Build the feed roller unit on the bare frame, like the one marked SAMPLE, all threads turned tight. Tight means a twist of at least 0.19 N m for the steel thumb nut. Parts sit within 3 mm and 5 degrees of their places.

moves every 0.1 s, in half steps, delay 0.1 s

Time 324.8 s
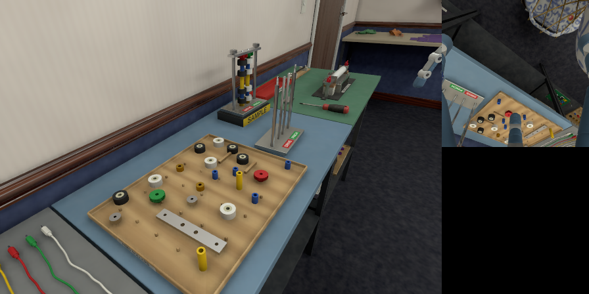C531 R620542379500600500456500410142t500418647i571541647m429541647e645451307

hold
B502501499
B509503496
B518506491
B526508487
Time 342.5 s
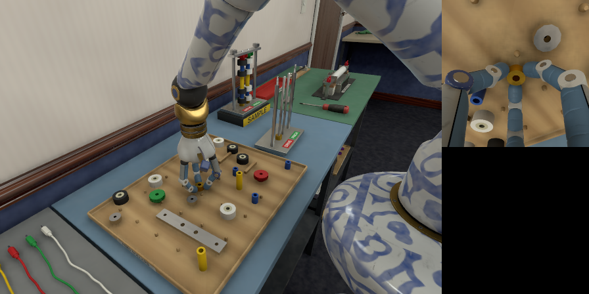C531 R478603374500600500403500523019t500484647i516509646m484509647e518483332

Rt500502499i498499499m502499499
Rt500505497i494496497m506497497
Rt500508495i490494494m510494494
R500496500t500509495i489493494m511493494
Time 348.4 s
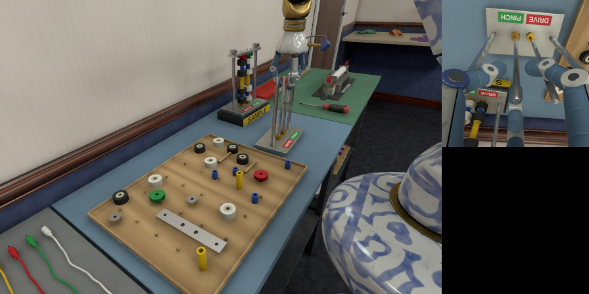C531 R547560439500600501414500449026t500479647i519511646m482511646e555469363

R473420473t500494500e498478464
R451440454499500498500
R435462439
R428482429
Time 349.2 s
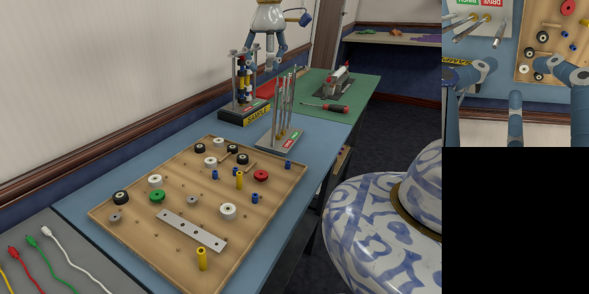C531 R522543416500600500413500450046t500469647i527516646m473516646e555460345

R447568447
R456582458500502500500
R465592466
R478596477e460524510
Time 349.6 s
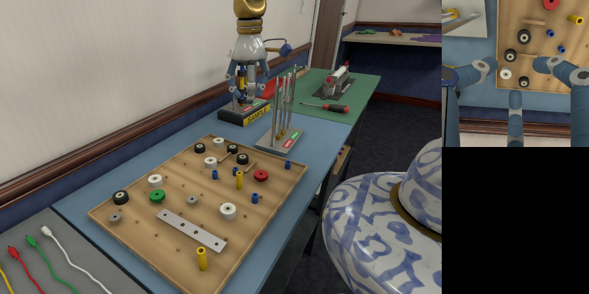C531 R511559406501600500413501451046t500469647i527516646m473516646e550461342

R485600483e456528515
R490600490e459532522
R494594495500502503500e465534526
R499576498
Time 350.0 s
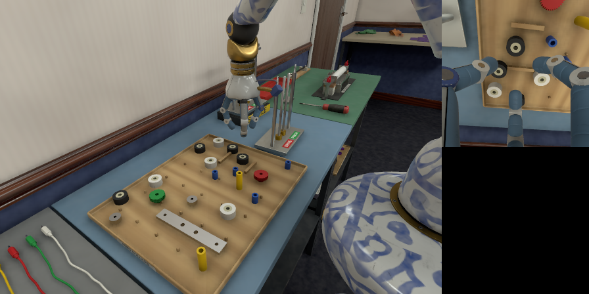C531 R508578403501600500413501451046t500469647i527516646m473516646e540467346

R499554498
R502528499
hold
hold
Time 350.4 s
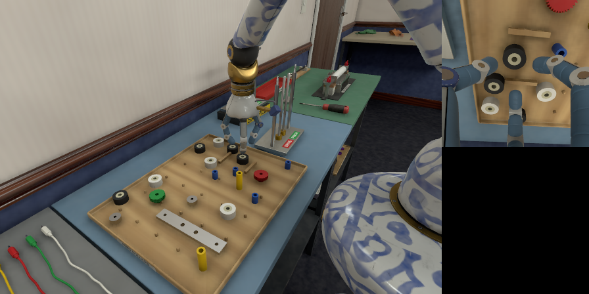C531 R508591403500600500412500452046t500469647i527516646m473516646e536472350

hold
R500524500
R501548502
R501556502
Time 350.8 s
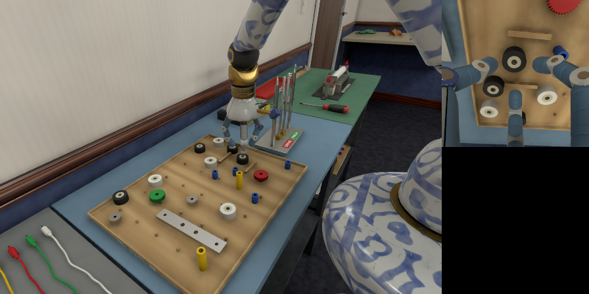C531 R508594403500600500413500452046t500469647i527516646m473516646e536473351

R501550502
R500530500
hold
hold
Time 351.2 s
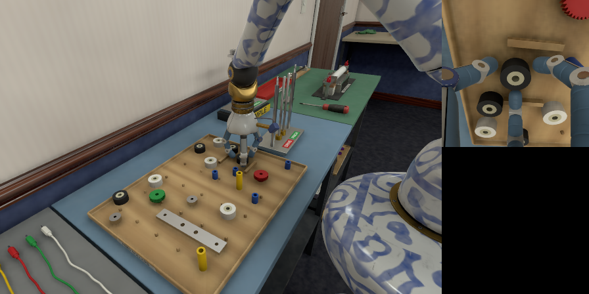C531 R508603403500600500413500452046t500469647i527516646m473516646e532479355

hold
Rt500503500i498499500m502499500
Rt500506500i496498500m504498500
Ri496498500
Rt500506500i496498500m504498500
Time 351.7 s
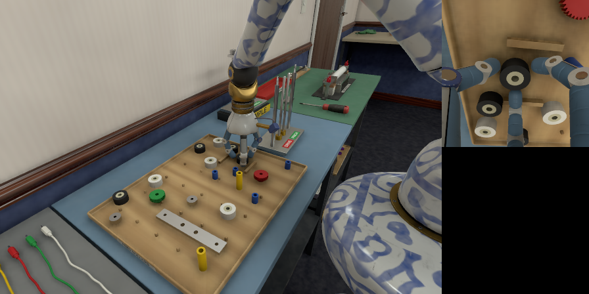C531 R508603403500600500412500452040t500473647i525514646m475514646e532478355

Rt500506500i496498500m504498500
Rt500506500i496498500m504498500
Rt500500499i500499500m504497500
Rt500503498i496497498m503498498
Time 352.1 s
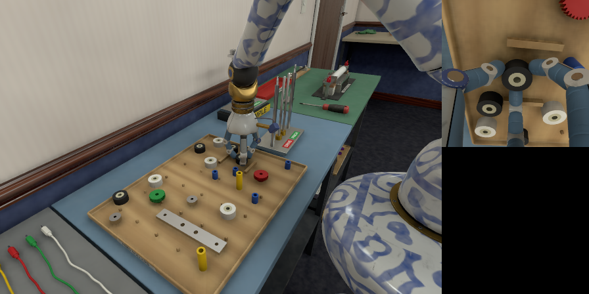C531 R508603403500600500412500452033t500478647i522514647m478513647e532478355

Rt500507497i492495496m507495497
Rt500508497i491495496
R502496499
R501478502m507496497
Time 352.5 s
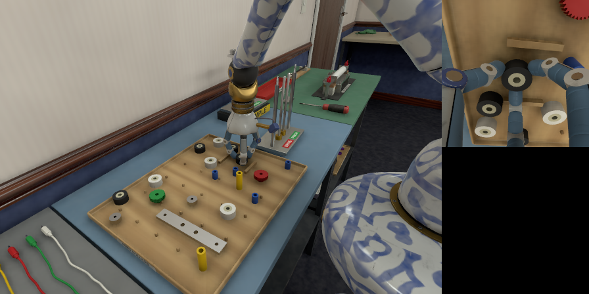C531 R508603403500600500412500452031t500478646i521513646m479512646e532478355

R501454502
R504426502
R508408507502502499500
R511400512499504498500
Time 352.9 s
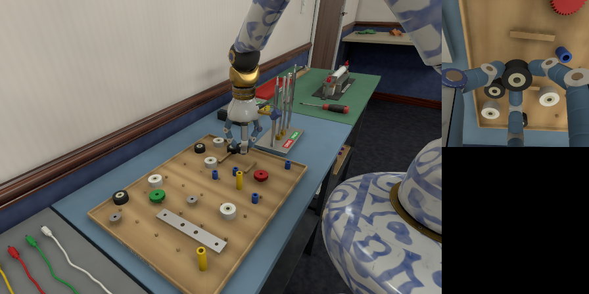C531 R509591403499600500412500452031t500478646i521513646m480512646e536473352

R515400514499506498500t500508497i491494496m508494496e535464470
R519400516t500509497i490494496m509494496e534468472
R521400519500504500500i489493496m510494496
R526402525499504498500
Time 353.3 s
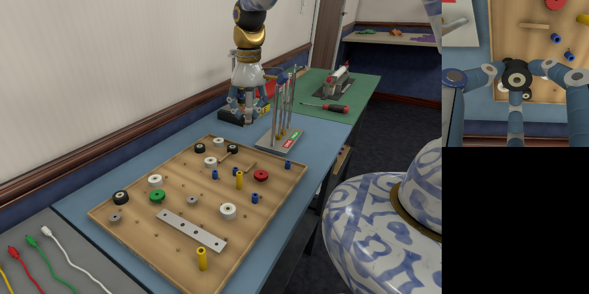C531 R512569406500600500411500455031t500478646i521513646m480512646e544465345

R531406529499504498500
R538412534500504500500
R545420541500504500500
R555432551499504498500
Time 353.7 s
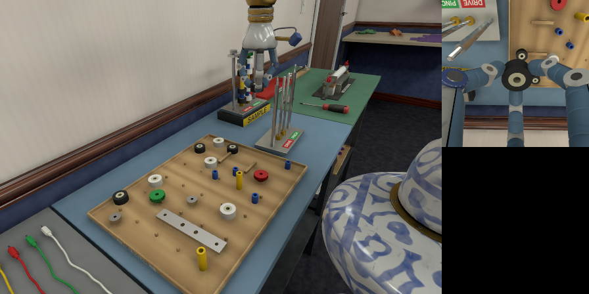C531 R519551412500600500410500457030t500478647i521512646m480512646e553460343

R563446558499504498500
R569472563500506500500
R569496563
R556512549500502500500t500506498i492496497m506495497
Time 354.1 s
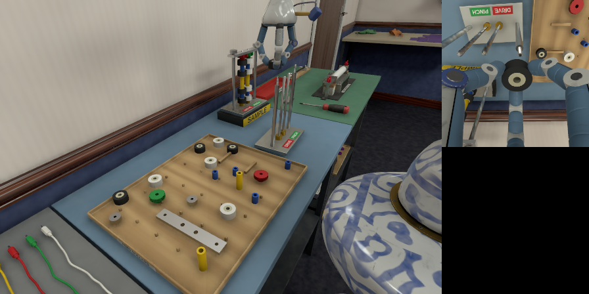C531 R532539423500600500408500461030t500478647i521512646m480512646e556460347

R536518533
R520512517
hold
hold
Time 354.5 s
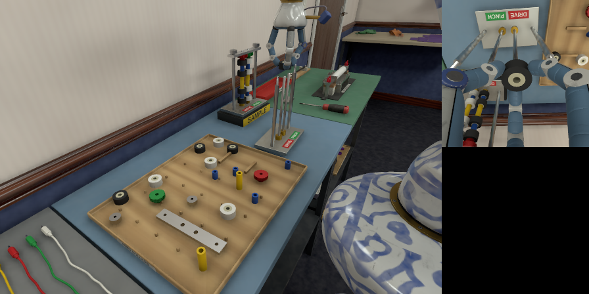C531 R541542431500600500408500461031t500478647i521513646m479512646e557463353

hold
R500516500
R502532499e488506501
R500532500
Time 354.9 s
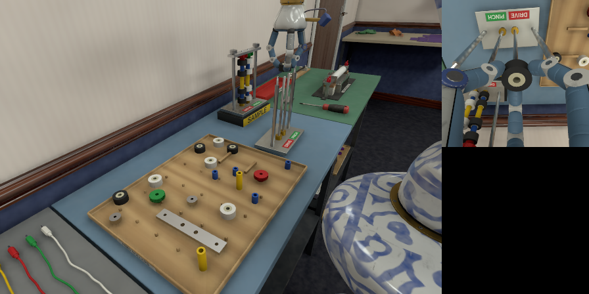C531 R541545431500600500408500461031t500478647i521513646m479512646e557463353

R500526500
R500532500
R499548498
R499570498
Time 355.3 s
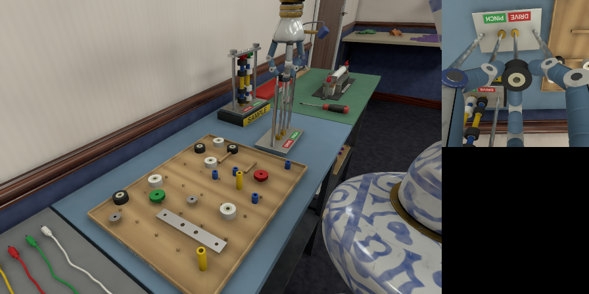C531 R541552431500600500408500461031t500478647i521513646m479512646e555464354

R500584500
R500574500t500508496i491494496m509496496
R500554500t500509496i490493495m510495496
R500528497
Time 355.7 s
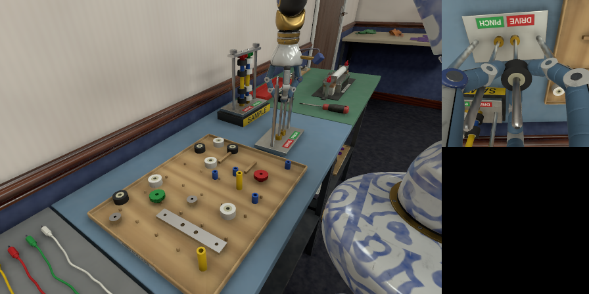C531 R541568431500600500408500461031t500478647i521512646m480512646e552468359

Rt500508497i491494496m508495497
R500500500t500507498i493496498m506496498
Ri493496497m507496497
Rt500506498i494496498m506497498
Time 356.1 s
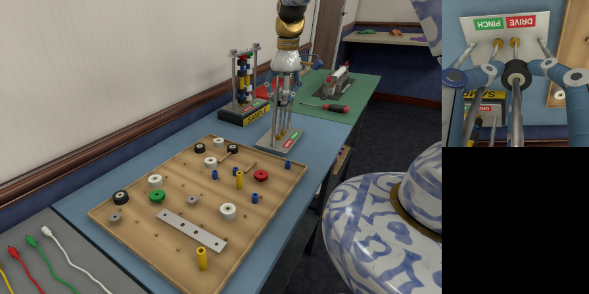C531 R541570431500600500408500461031t500478647i521512646m479512646e551469360

R499498498t500502499i498498499m502499499
R499496498t500499500i500500499m499500500
R500496500t500499500i501501500
R500492500t500499500i501501500m499501500
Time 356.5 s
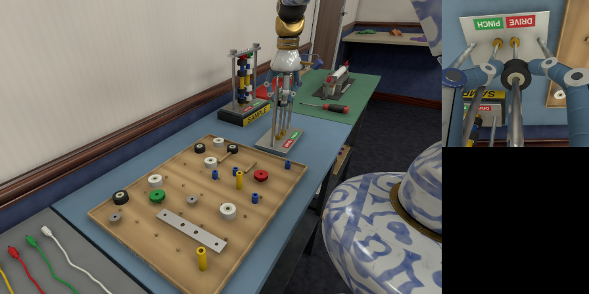C531 R541570431500600500408500461033t500476647i522513646m478512646e551469360

R500472500t500498500i502501500m498502500
R500448500t500493499i505503500m495503500
R500420500t500493499i504502500
R498402497
